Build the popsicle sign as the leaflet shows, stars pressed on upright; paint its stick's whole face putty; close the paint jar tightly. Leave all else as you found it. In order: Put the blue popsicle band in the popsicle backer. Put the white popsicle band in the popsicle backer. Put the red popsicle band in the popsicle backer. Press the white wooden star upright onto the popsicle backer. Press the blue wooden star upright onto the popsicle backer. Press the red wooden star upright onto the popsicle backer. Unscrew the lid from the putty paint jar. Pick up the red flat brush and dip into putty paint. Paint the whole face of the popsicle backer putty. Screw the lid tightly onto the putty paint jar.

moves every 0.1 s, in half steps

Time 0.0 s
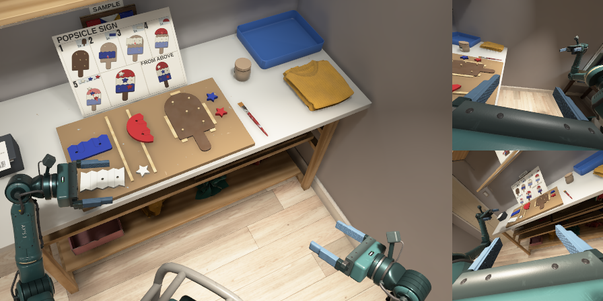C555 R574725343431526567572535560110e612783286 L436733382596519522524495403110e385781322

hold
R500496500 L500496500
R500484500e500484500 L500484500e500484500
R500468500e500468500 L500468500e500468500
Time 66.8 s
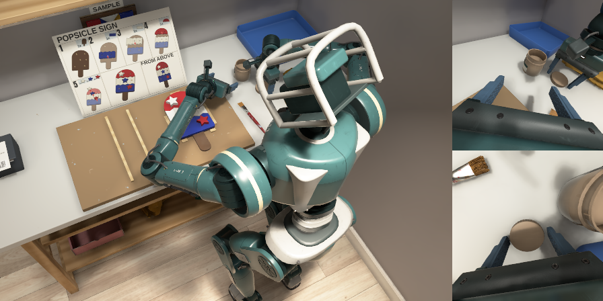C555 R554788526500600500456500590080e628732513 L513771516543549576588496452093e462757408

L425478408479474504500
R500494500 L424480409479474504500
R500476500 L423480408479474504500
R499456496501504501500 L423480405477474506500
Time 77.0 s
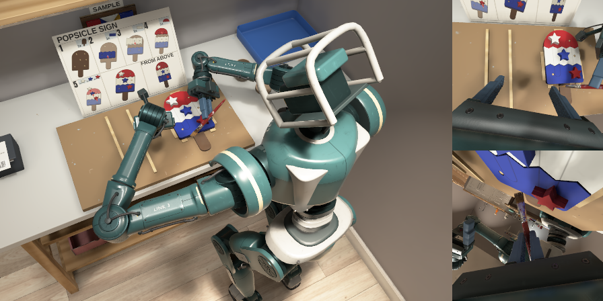C555 R499763464513531406570565531011e563744494 L457755446490587549598500520093e444727349

R510510504
R518506507
R523504511
R523502511
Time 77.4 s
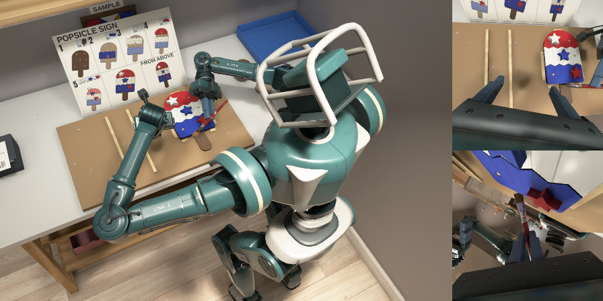C555 R501764465512531406568566531011e567745496 L457755446490587549598500520093e444727349

R523502511
R523504511
R524504510
R520504509
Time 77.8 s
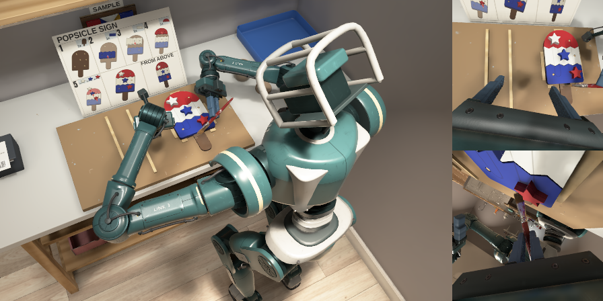C555 R506764467512531406568566531011e571747498 L457755446490587549598500520093e444727349

R506502503
R490502496
R479502490
R475504489
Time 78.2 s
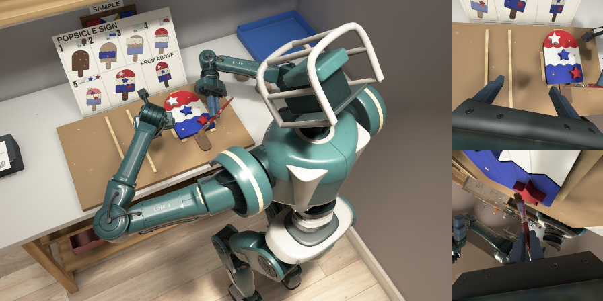C555 R505763467513531406569565531011e570746498 L457755446490587549598501520093e444727349

R476504487
R476504487
R476504487
R477504489
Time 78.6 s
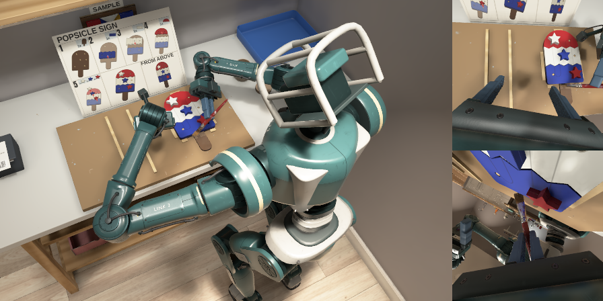C555 R501763465513531406569565531011e565744495 L457755446490587549598501520093e444727349

R493504496
R510504504
R521500510
R527500513
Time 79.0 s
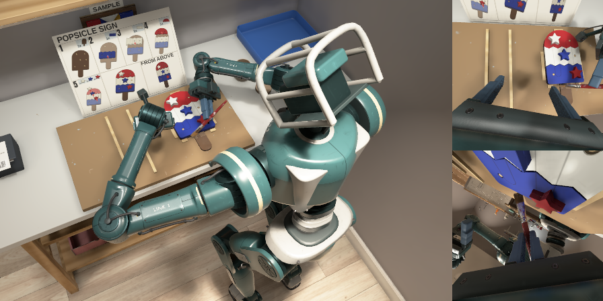C555 R501764465512531406568566531011e566745495 L457755446490587549598500520093e444727349

R525502514
R523502511
R524504510
R521504510
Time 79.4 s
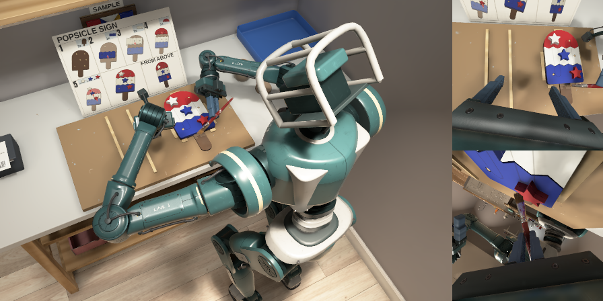C555 R506764467512531406569566531011e571747498 L457755446490587549598500520093e444727349

R506502503
R490502496
R479502490
R475504489
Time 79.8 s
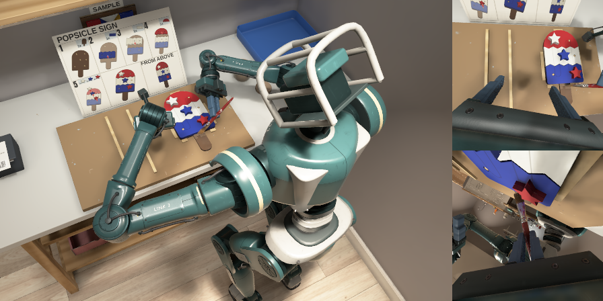C555 R505763467513531406569565531011e570746498 L457755446490587549598501520093e444727349

R473504487
R476504487
R476504487
R477504489
